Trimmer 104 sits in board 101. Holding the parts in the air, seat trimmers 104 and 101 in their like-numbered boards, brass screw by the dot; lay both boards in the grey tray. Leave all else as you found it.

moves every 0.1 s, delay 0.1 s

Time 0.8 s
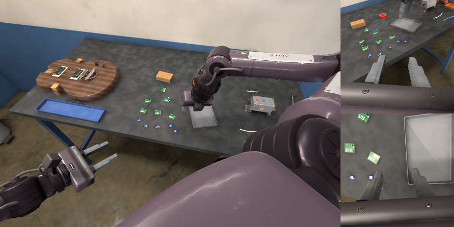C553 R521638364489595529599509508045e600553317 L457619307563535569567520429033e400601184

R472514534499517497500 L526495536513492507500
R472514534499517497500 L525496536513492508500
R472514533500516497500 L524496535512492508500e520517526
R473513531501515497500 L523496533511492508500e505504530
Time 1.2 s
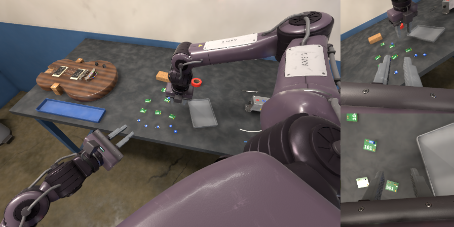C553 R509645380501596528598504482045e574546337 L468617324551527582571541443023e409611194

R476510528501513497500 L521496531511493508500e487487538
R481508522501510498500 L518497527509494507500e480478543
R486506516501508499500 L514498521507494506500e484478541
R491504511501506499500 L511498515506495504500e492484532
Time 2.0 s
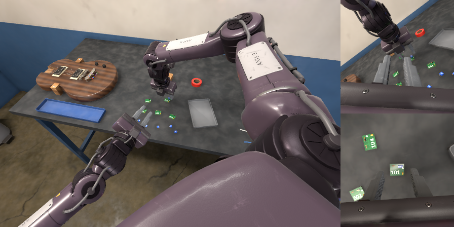C553 R497652394513595528591500459045e545549344 L480615343534515593570562464023e405601222

hold
hold
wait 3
R501498497 L500499498
hold
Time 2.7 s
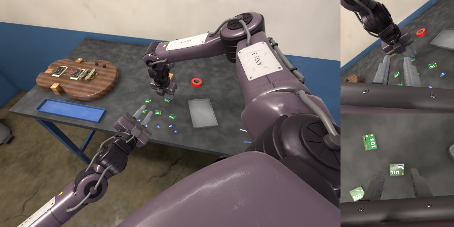C553 R497652394513595528591500459045e546549344 L480615343534515593570562464023e405601222

hold
L500499498
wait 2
R499503499500502500500
R499509500500503500500
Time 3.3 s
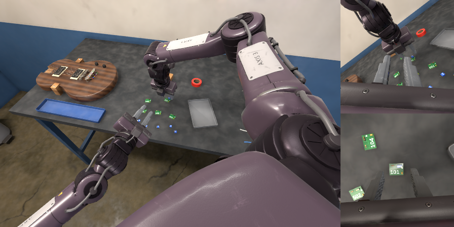C553 R497652394513595528591500459045e545550344 L480615343534515593570562464023e405601222

R499513500500503500500
R499513500500503500500
R500511499500502500500
R500508499501501500500
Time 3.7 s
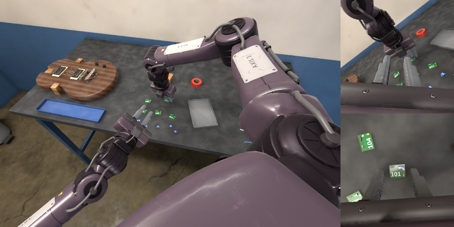C553 R497658395514595527589500455045e542553344 L480615343534516593570562464023e405601222

R500505498
R500503498
hold
hold
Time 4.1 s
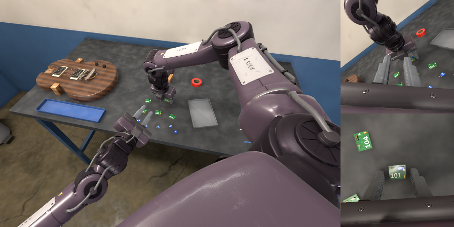C553 R496660395514595528589500454045e541554344 L480615343534515593570562464023e405601222

R501500499500500500460
R501500499500500500460
R501499499500500500460
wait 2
R500499499500500500462
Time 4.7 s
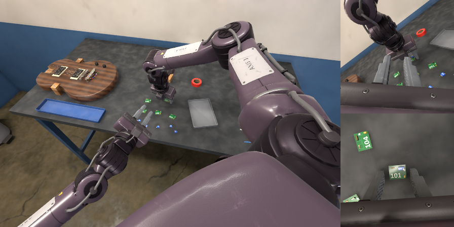C553 R497660395514595528589500454037e542554344 L480615343534515593570562464023e405601222

hold
hold
hold
R500490498 L499499499499501499500e497495503
R499482497499498500500 L498500500498502499500e494491506
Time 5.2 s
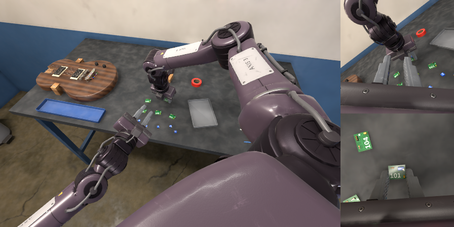C553 R497658394514595527589500454029e542553344 L480615343535516592570561463023e404601222

R497482496497493501500 L497501502498502499500e493490507
R496487494496488502500 L496501503498503498500e494490507
R495491493495485503500 L496500503497504497500e495490505
R494493493494484503500 L496501504496504497500
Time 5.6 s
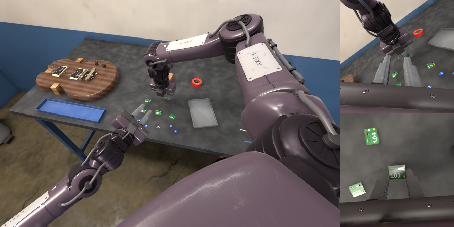C553 R495652393507597524595500469029e547550344 L479616345539518590570558458023e401596224

R493495492494483503500 L496501504496504497500
R493495492495483504500 L496501504497504497500
R493494492496483505500 L495501504497504497500
R493494491496483505500 L496501504496504498500
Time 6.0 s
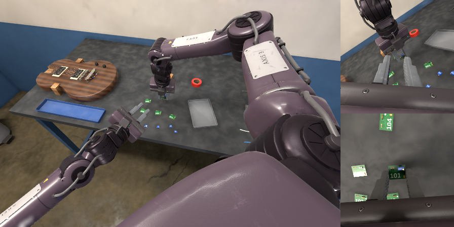C553 R492651390498599517600503492029e550548343 L477617347545521587570553451023e401595225

R493494492496483505500 L496501504496504498500
R493494492497483505500 L496500504496504497500
R493494492498482505500 L495501504496504497500
R494495492498483505500 L495501504496504498500
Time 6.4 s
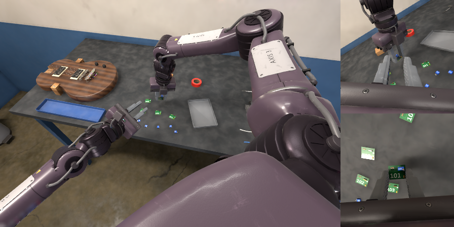C553 R489649387487599510598511518029e554547343 L475617349551524583568547444023e400592227

R494495492498483506500 L495501504496503498500
R493494492498483507500 L495500504496503497500
R493493492499483507500 L496501503496504498500
R493493492500483507500 L495501503496504498500
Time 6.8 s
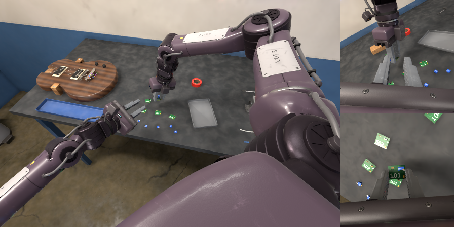C553 R486646384475597501586522546029e558547342 L473618352557528577567540437023e399589230

R493494492500483507500 L495501504496504498500
R494494492500484507500 L495501504496504498500
R493494492501484508500 L495501504496503498500
R493494492501484508500e500497500 L495501504496503498500
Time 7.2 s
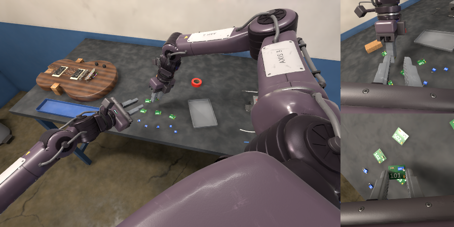C553 R483644381466594495571529564029e560547341 L471619354562530573564534431023e400587233

R494493492501484508500 L496501503495504497500
R494493492502484508500 L495501503495504498500
R493494491502484509500 L495500504496503498500
R493494491502484510500e502507500 L496501504496503498500
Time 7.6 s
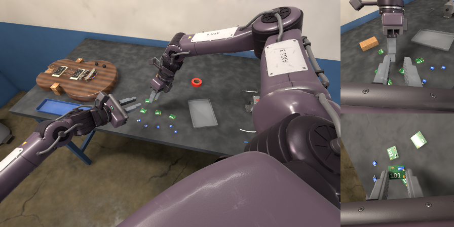C553 R480642378457589487549535580029e562546341 L469620356567533567561527426023e400585237

R494493492503485510500e504508500 L495501503496504498500
R494493492504485510500 L495501503495504498500
R494493492504485510500 L495501503495503498500
R494493492504486510500 L495500504496503499500
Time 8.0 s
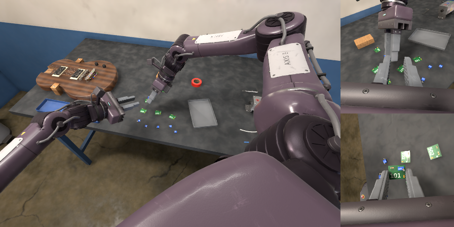C553 R477639375446582479520536591029e565548340 L467621359572536560558518420023e402581242

R494493492504486510500 L495501503495503499500
R494494492504486511500 L495501503495503498500
R494494492505487511500 L495501503495503498500
R494493492506487511500 L496501504495504499500
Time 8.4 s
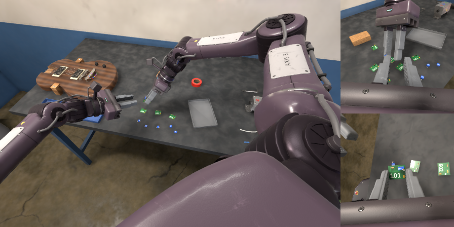C553 R474637372440575473497532595029e566548340 L465622361575538555555511417023e405578246

R494492492506487512500 L496500504496504499500
R494493492505488512500 L496501503496503499500
R494493492506488512500 L496502503495503499500
R493493492507488513500 L497501504495503498500
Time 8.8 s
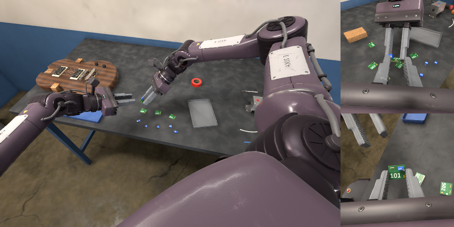C553 R472634370433566466474521594029e567550339 L463623363578540547550504414023e409574252

R494493492506490512500 L501502504496502499500
R495493494505491511500 L505503504498501500500
R497494494504493509500 L507502502
R498496495504495506500 L506502500
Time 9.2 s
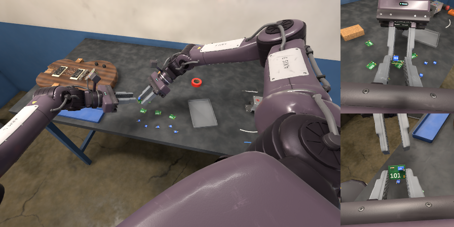C553 R469632367427556461456506590029e567552339 L464624366580541543548499412023e417571259

R498497496503497504500 L504501499
R498498497502498503500 L503500498
R499498498
hold
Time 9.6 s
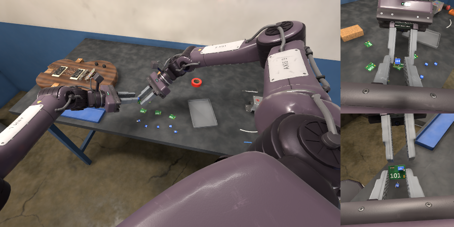C553 R468631366426554460453500588029e568552339 L465625367580541543548499412023e418571260

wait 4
L500499496
hold
hold
hold
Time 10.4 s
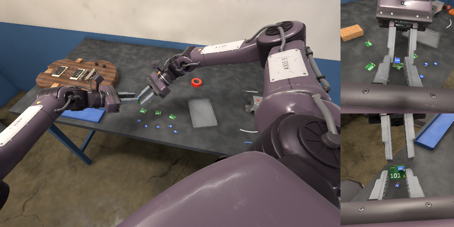C553 R468631366426554460453501588029e568552339 L465625366580541543548499412023e418572260

L504500499
L507501500500501500500
L507501500
L504499500
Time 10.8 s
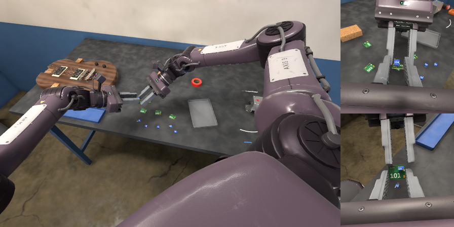C553 R468631366426554460453501588029e568552339 L467626367581541543547499412023e420572261

L502500498
hold
L500499497
hold
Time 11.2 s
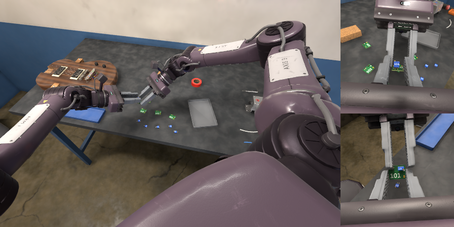C553 R468631366426554460453501588029e568552339 L468626368581541543547499412023e421572261

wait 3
L501498497500500500477
hold
hold
L500499497
